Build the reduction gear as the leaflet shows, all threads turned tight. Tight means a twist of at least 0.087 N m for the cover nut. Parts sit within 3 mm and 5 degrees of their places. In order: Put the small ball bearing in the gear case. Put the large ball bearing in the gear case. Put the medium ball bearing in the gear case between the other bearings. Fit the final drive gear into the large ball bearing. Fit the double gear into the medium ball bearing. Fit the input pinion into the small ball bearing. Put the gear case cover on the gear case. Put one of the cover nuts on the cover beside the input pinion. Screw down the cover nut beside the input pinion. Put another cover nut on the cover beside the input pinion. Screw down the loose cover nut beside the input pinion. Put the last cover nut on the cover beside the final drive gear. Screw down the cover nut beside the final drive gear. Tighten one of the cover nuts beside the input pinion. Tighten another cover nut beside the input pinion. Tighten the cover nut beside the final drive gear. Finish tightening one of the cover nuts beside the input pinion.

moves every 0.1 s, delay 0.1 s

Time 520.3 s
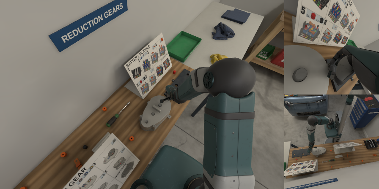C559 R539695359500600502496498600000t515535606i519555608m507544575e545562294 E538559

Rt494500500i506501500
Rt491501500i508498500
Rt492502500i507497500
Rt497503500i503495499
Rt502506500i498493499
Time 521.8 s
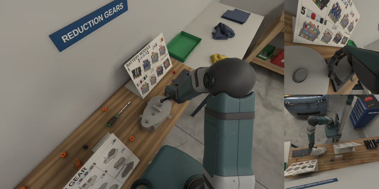C559 R539695359500600502497498600000t511536606i520554608m507544575e545562294 E538559

Rt507505498
Rt507502498i500500499
Rt507498499i499504500
Rt507497499i498506500
Ri499505501
hold
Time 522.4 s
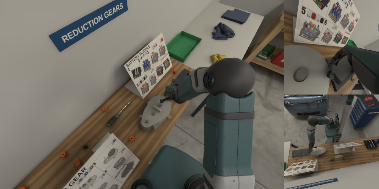C559 R539695359500600502496498600001t517534605i519557608m507544575e545563294 E538559

Rt500499500
hold
hold
Rt500500501i500502500
Rt499499501m499500499
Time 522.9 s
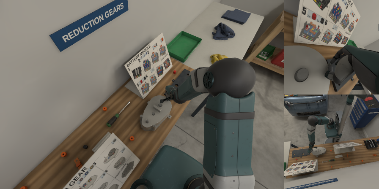C559 R539695359500600502496498600004t518532605i518559608m507544575e546562294 E538559

Rt499497501i499504499
hold
R500501500
Ri500501500
hold
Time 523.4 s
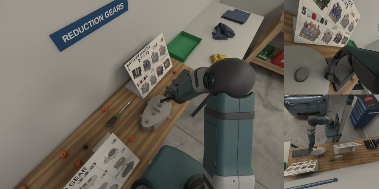C559 R539695359500600502497498600009t517530606i518564607m506544574e546563294 E538559

hold
R500501500
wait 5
Rt501501501
hold
hold
Rt500505500i500496500
hold
Ri500495500
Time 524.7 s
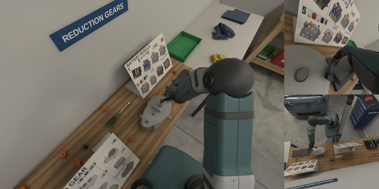C559 R539696359500600502496498600008t518531607i518563607m506544574e546563294 E538559

Ri501495500
Rt500497500i501495500
Ri501495500
Ri500495500
Ri500495500
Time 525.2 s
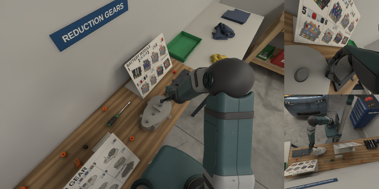C559 R539696359500600502496498600003t518532606i519556608m506543574e546563294 E538559

Rt500501500i500500499
Rt500503499i500498498m500500499
R501502499t501506498i501496497m500500497
Ri501495497
Rt501506498i501494498m500500497
Rm500500497
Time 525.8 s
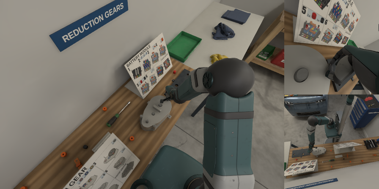C559 R539696359500600502497498600000t518534606i519555607m506543572e546563294 E538559

R500501500m500500497
Ri501494497m500500497
hold
Rm500500497
hold
Rm500500497
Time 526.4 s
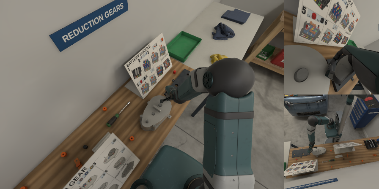C559 R539696359500600502496498600000t518534606i519555608m506544567e546563294 E538559

hold
hold
Rm500501498
hold
hold
R500500500
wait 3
R500500500
hold
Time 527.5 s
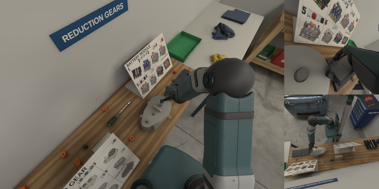C559 R539696359500600502497498600000t518534606i519555608m506545562e545563294 E538559

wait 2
Rt500503498i501495497
Rt500501499i500498499
Rt500499500i500501500
Rt500496500i500503500
Rt500495501i499504500
Rt500497500
Rt500501500i500502500
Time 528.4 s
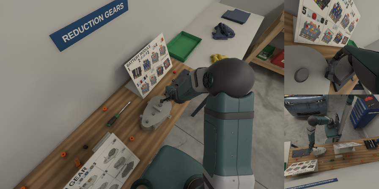C559 R539696359500600502496498600006t518531606i518558608m506545562e546563294 E538559

Rt500502499
Rt500502500i500502500m500499504
Rm500498507
Rm500499509
hold
R500499499500497498500m500501505
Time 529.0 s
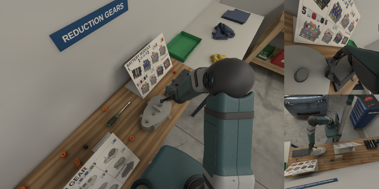C559 R539696359500600502496498600005t518532606i518561608m506543570e546563294 E538559

R499499499501494495500m500500502
R499499499501495496500m500500502
R500500500
hold
hold
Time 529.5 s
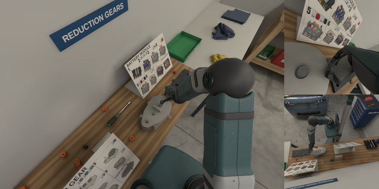C559 R539695359504600503490497599005t518532606i518561608m506543574e545562294 E538559

hold
Rt500505500i501494500
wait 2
Rt500498500i500494499
Rt500501498i500496497
Rm500500499
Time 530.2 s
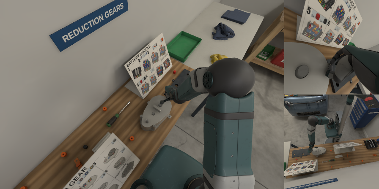C559 R539695359504600503490497599000t518535607i519556609m506543574e545562294 E538559

Rt501504498i501497498m500500498
hold
Rt501504499i501495498m500500498
Rt501505498m500500498
Ri501494497
Rt500506497i501493496m500500498
hold
Rt500508497i501492496
hold
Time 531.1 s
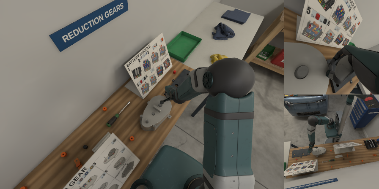C559 R539695359504600503490497600000t517535606i519555608m506543569e545562294 E538559

Rt501509496i502491495m500501499
hold
Rt501510495i502490494m500500498
hold
Rt501511494i502489493m500500499
hold
Rt502512494i503488492m500501499
hold
Rt502513493i503487491
hold
Rt502514492i503486490m500500499
hold
Rt502515492i503485490
hold
Rt502516491i503484489m500500499
hold
R500501500500502501500t502517490i503483488m500500498
R500501500499506504500
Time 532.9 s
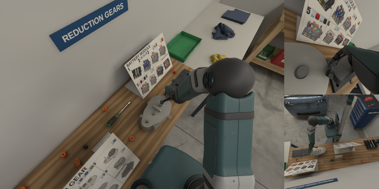C559 R539695359504600503491497600000t518535606i519555609m506545565e545562294 E538559

R501501500499509507500t503518489i504482487
R501501499500510508500
R501501499500510508500
R501501499500510508500
R501501499501510508500
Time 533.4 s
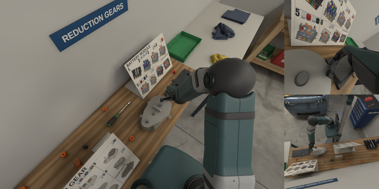C559 R539695359492600503507498600000t517535606i519555609m506545563e546563294 E538559

R501501499501510508500
R501501499501510508500
R501501499501510508500
R501501499502510508500
R501501499502510508500
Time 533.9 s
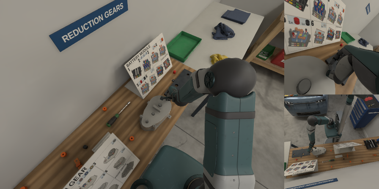C559 R539695359480598508525498597000t517535607i519555609m506545563e546563294 E538559

R501501499502510508500
R501502499503510508500
R501502499503510508500
R501502499503510509500
R500502499503508507500
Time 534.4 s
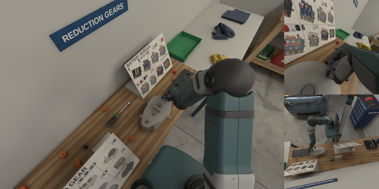C559 R539695359468593517541498591000t516535607i519556609m506545563e547564295 E538559

hold
hold
hold
R500500500500500500500
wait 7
Rt504514492i503486491
Rt501504498i501496498
Rt500499500i500501500
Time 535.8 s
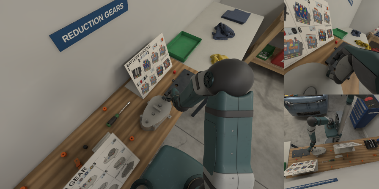C559 R539695359465591521546497589000t516535607i519556609m506545563e547565296 E538559

Rt500496500i500504500
Rt500494501i499505500
hold
Rt500497500
Rt500498500
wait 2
R500491500t499498501
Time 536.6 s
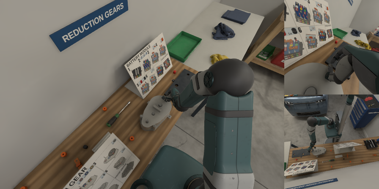C559 R539695359465591521546498589008t516530606i518561609m506545563e547565296 E538559

R500481499
R498468498500499499500t500502500i500502499m500499504
R495461496499497498500t501503499m500500506
R489462492498493496500t502503499i500501499m500500506
R483470488497489493500m500500506
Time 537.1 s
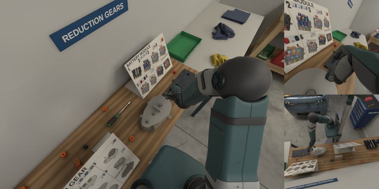C559 R538683358465592520544497590008t516530607i518562608m506544567e547556288 E538559

R479482486497486491500m500499505
R477492485497485491500m500500502
R477499484497484491500m500500502
R476502484497484491500
R477504484497484492500
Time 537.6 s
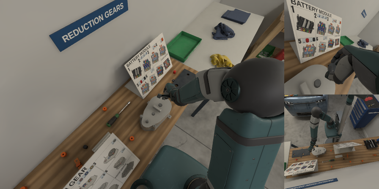C559 R529675350476597508521497598006t517532606i518562608m507544573e543547278 E538559

R477505484498484492500
R477505484498484492500
R477504484498484492500
R477504485498484492500
R477504485499483492500
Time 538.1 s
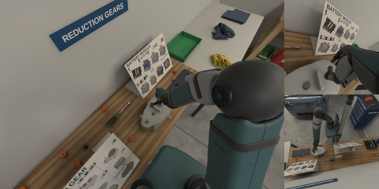C559 R518678342490600499491500600006t517532606i518562608m507543574e538547276 E538559

R477504484499483492500
R478504484499484493500
R478505484499484493500
R478505484499484493500
R478505484499483493500
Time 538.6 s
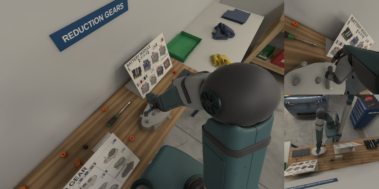C559 R507680334505600497463505593006t517532606i518562608m507543574e532547274 E538559

R478506484499483493500
R479509484499483493500
R480511485499484494500
R484514488500488496500
R489514492500492497500
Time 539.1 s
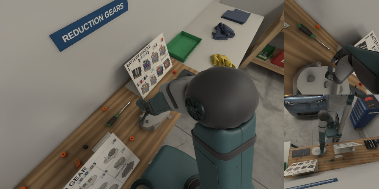C559 R498684326519598499438513577006t517532606i518562608m507543574e525548274 E538559

R495509496
hold
hold
hold
hold
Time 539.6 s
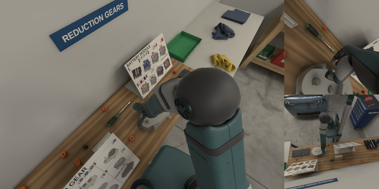C559 R495688324521598500433515572006t517532606i518562608m507543574e522550276 E538559

hold
hold
R500508499
R499515499
R499517500
R500513500
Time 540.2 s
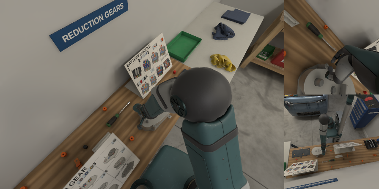C559 R495692324521598500433515572006t517532606i518562608m507543574e521552277 E538559

R500508500
R500505500
hold
hold
hold
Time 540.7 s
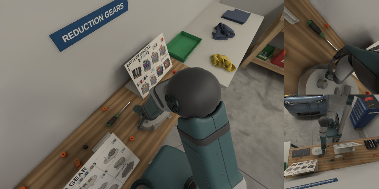C559 R495695324521598500433515572006t517532606i518562608m507543574e520556280 E538559

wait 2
Rt500505500i500495500
hold
Ri500495500
R500500500t501498500i501495500
Ri501495500
Ri501495500
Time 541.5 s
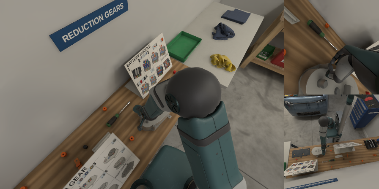C559 R495695324521598500433515572001t517535607i518557608m507543574e519556281 E538559

Rt500501499i500498499
Rt500508496i501494495m500500498
Rt501515492i502488491m500500497
Rt502519489i504483487m500500497
Rm500500497
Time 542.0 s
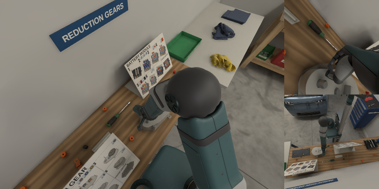C559 R495695324521598500433515572000t518534606i519555608m507544572e520556280 E538559

Rt502519489i504482487m500500497
Rm500500497
Rm500500497
hold
Rm500500497
hold
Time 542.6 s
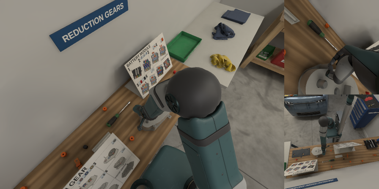C559 R495695324521598500433515572000t518534606i519555608m507544567e520555280 E538559

Rm500500497
hold
hold
Rm500501499
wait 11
R501501500498505502500
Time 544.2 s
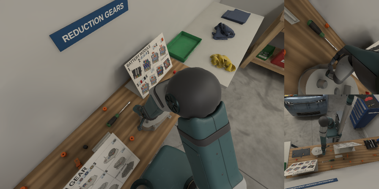C559 R495695324521598500433515572000t518534606i519555608m507545563e520555280 E538559

R501501500497510504500
R501501500496512505500
R501501500496512505500
R502501500496513505500
R502501500496513505500
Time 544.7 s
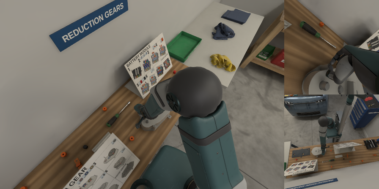C559 R494695324514599491445515582000t517534607i519555608m507545563e520556281 E538559

R502501500497513506500
R502501499497513506500
R502501499497513506500
R502501499498513506500
R502501499498513506500
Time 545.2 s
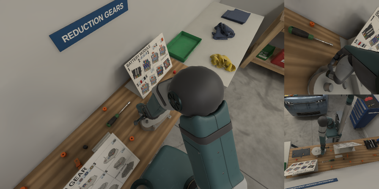C559 R494695324501599484464515592000t517534607i519555608m507545563e521556281 E538559

R502501499498512506500
R502501499498512506500t504520487i504482488
R502501499499513507500
R502501498499513507500
R502502498499512507500
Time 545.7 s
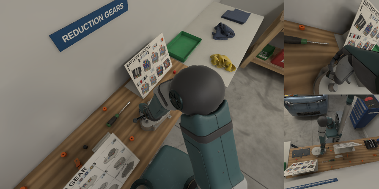C559 R494695324485597483483514597001t515534607i519555608m507545563e522556282 E538559

R502502498500512508500
R502502498500512507500
R502502498500508505500
hold
hold
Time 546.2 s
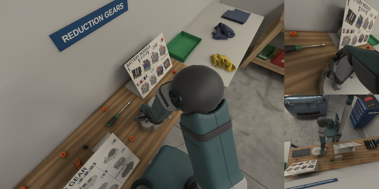C559 R494695324472595487498513599001t514534607i519555609m507545563e522556283 E538559

R500500500
Rt507520486
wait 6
Rt508520487i504483488
Rt504510494i502491495
Rt500499500i500500501
Rt500497500i500502500
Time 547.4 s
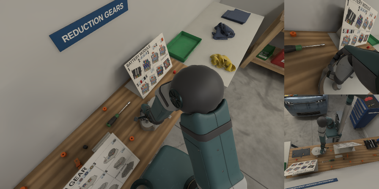C559 R494695324472595487498513599001t515534607i519555609m507545563e522557283 E538559

Rt499495501i498505500
Rt499496500i499505499
Rt501499499i499505499m500499504
Rt502502499m500498507
Rt503502499m500499509
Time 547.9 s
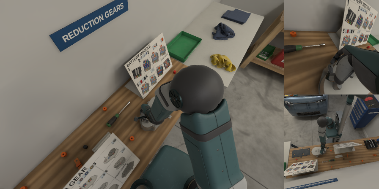C559 R494695324472595487499513599008t514530607i518560608m507544564e522557283 E538559

hold
Rt501501500m499501504
hold
Rm500500502
hold
R500493499m500500501
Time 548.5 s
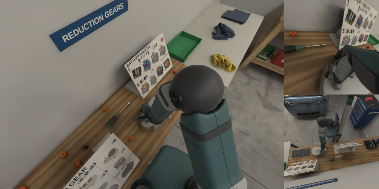C559 R494695324472595487499513599006t517532607i518562608m506543573e522557283 E538559

R500484498
R499471495500499500500
R497460490500498500500
R493456481500496500500
R489460472499494500500
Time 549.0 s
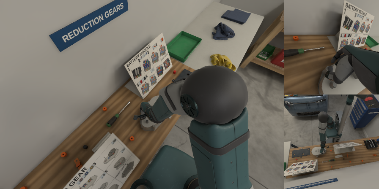C559 R494684322472595487497513599006t517532607i518562608m506543574e526548274 E538559

R488470469499493500500
R488481472500493500500
R491491481500495500500
R495496492
R498499498
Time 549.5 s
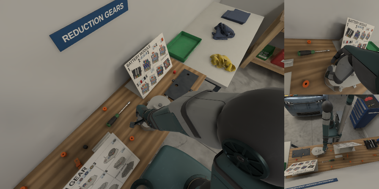C559 R489670309474595484487513598006t517532607i518562608m506543574e530538257 E538559

hold
hold
hold
B501500499
B506500495
R500500500 B516500487
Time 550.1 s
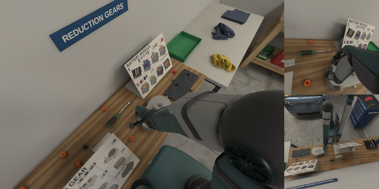C559 R489670308474595484487513598006t517532607i518562608m506543574e530538256 E538559

B527499477
B538499467
B547498460
R501500500 B555498454
B561497448
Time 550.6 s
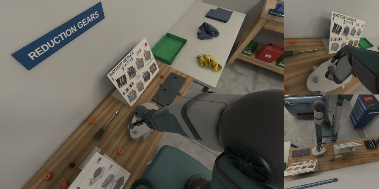C559 R489670309474595484487513598006t517532607i518562608m506543574e528538254 E538559

B566497445
B569496442
R501500500 B570496442
B569496443
B566497446
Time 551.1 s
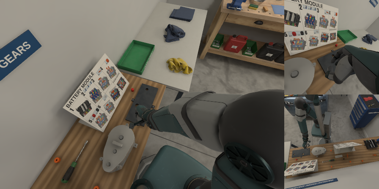C559 R489670308474595484487513598006t517532607i518562608m506543574e527538253 E538559

B562497448
B556497453
B549498459
B539498468
B529499476
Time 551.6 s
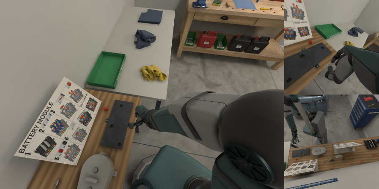C559 R488670308474595483487513598006t517532607i518562608m506543574e528538254 E538559

B518499485
R499499498 B508499495
B502499503
R499500499 B500499512
B500499521
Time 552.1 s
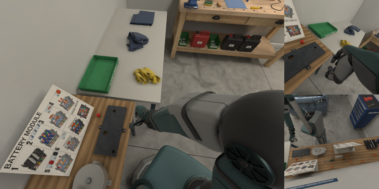C559 R489670308474595484487513598006t517532607i518562608m506543574e531538256 E538559

R500500501 B500499531
B500499540
B500499549
B500499556
R500500500 B500499563
